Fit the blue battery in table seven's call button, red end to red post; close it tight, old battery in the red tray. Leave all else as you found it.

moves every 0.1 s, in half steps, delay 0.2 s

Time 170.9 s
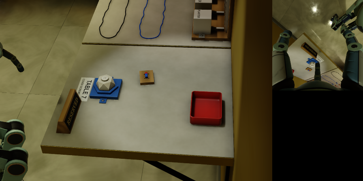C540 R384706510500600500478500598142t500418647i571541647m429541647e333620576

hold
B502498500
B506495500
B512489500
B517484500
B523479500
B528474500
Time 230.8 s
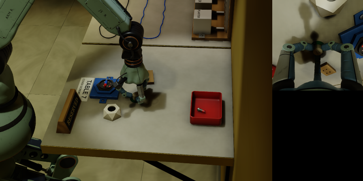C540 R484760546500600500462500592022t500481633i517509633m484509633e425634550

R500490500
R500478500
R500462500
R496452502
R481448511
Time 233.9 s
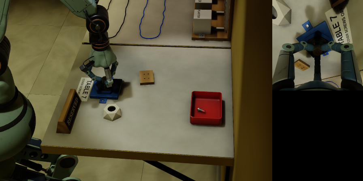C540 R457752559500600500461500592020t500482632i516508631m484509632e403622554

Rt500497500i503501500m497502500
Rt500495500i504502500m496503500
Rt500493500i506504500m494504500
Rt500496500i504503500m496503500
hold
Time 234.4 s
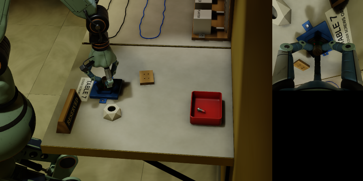C540 R457752559500600500461500592029t500477632i519510632m481511632e403622554

Ri501501501
R500492500
R500482500m500500501
R500472500
R500464500
R500462500
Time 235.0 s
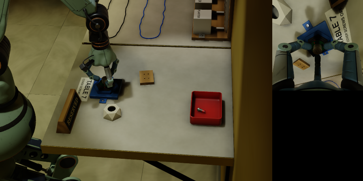C540 R457751559500600500461500592036t500474632i523513633m478513632e401621553

R500466500
R500480500
hold
hold
hold
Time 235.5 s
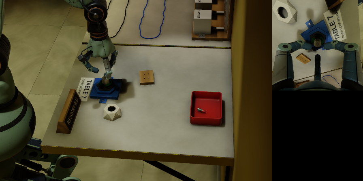C540 R457741559500600500461500592036t500474632i523513633m478513633e395619553

Rt500498503i502501502m498501502
Rt500486511i512507510m488507510
Rt500471514i529517515m470517515
Rt500456511i539523511m461522511
Rt500463504i534520503m466520503
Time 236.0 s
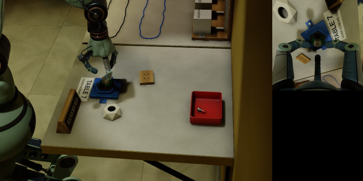C540 R457741559500600500461500592054t500465640i530517640m470518640e395619553

Rt500476499i521512498m479512498
Rt500488498
hold
hold
R505500478502496499500t500503500i497498500m503498500
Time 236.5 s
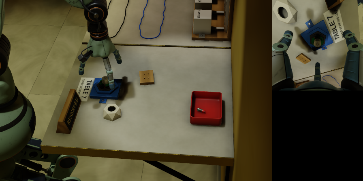C540 R457741559500600500461500592142t500419647i570540647m430541647e395619553

R510502455502492499500t500513500i489494500m510494500
R513502443500492500500m510494500
R513502439498490501500t500509499i490495499m509495499
R514502436500488500500t500506500i490494500m509495500
R514502436500490500500t500505500i490494500m510494500
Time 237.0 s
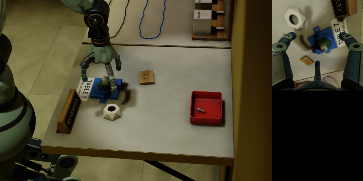C540 R459742552500600501457499590126t500429647i561535647m438536647e396619552

R512504437498490501500t500506500i489493500m510494500
R512502437497488499500t500507500i489494500m510494500
R511502444497490499500t500508500i491495500m510494500
R510502451500492500500t500508500i495497500m504498500
R506502471t500508500i497498500m504498500
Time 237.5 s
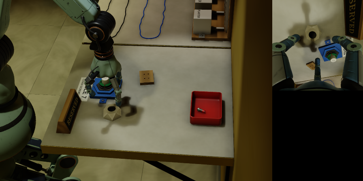C540 R463742533500600501447499585094t500440647i544526646m454526647e401621549

Rt500509500
R500500500497500499500t500498500i497498500m503498500
Rt500504499i490494498m511494498
Rt500503500i497498500m503498500
R500502500t500511499i492495499m509495499
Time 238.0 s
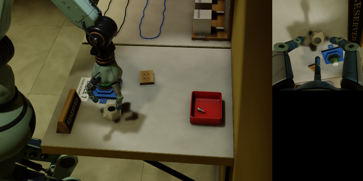C540 R464743528500600501445499584080t500450647i540523647m459524647e403621547

R501518502t500502500i505503501m495503501
R501538502
R500552500t500498500
R499558498i503502500
R500548500
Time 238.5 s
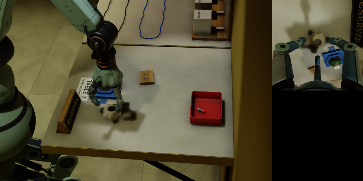C540 R464748528500600500445500583073t500454647i538522647m462522647e406623547

R500532500
R498516501
hold
hold
hold
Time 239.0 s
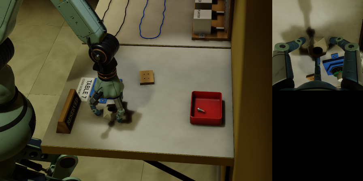C540 R464758528500600500445500583076t500454646i540523646m460523647e414626545

Rt500505500i496498500m504497500
hold
Rt500505500i496498500m505497500
Rt500505500i496498500m505498500
Rt500505500i496497500m505498500
Rt500505500i496497500m505497500
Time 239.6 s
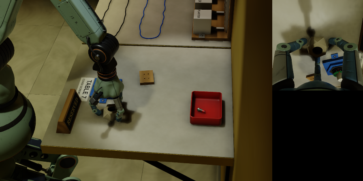C540 R464758528500600500445500583067t500459647i536521647m464520647e413626545

Rt500505500i496497500m505497500
Rt500505500i496498500m505497500
Rt500501500i499500500m502499499
Rt500506498i492496498m509495497
Rt500512496i484491495m516491494
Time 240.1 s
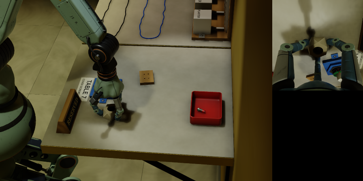C540 R464758528500600500445500583055t500465647i532518647m470518647e413626545

Rt500516495i479488492m520488492
R500492500t500515495
R500480500
R500460500i481489493
R500436500
